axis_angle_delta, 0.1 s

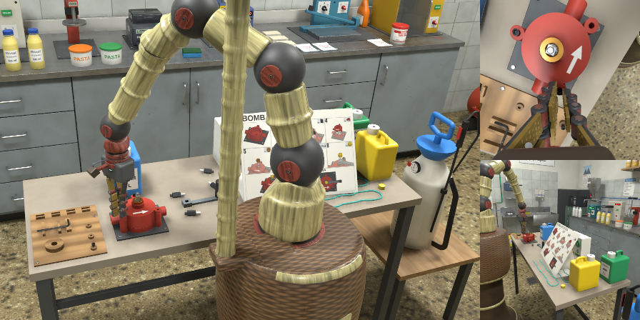R 382 381 84, -1 0 -100, -87 -49 0, 7. Base. Camera -930 528 1012, 81 -32 -50, -33 -94 6

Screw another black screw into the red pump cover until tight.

position: 0.3 0.0 -0.1; rotation: 0.00 0.00 -1.00 32.0; gripper: 0.0
base: 0.0 0.0 0.0
